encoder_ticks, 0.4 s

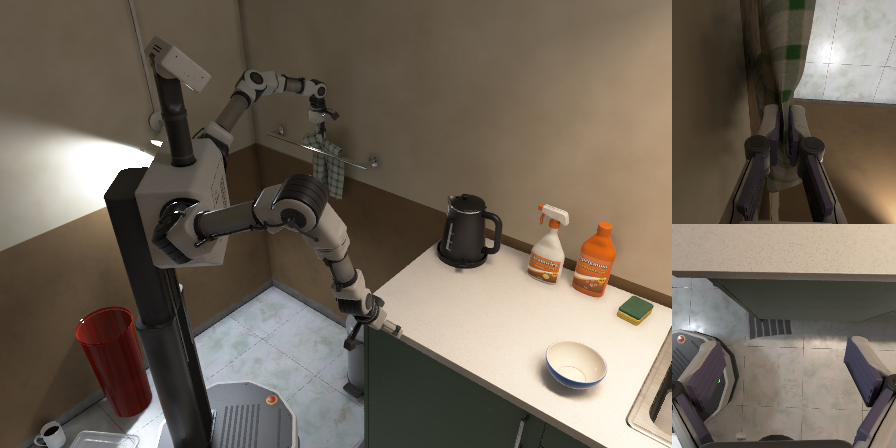R joints 124 24 110 93 -20 -161, 570 -273 126, 38 43 -82, 75 -66 0, 96. L joints 143 66 56 -51 -68 -77, 445 783 237, 4 4 -100, -71 -70 -6, 7. Torso joints 832. Camera 414 -1326 1128, 3 85 -53, 100 -6 -3
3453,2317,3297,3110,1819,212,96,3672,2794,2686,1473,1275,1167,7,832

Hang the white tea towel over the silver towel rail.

3454,2319,3298,3111,1820,210,96,3669,2784,2669,1484,1270,1158,7,832
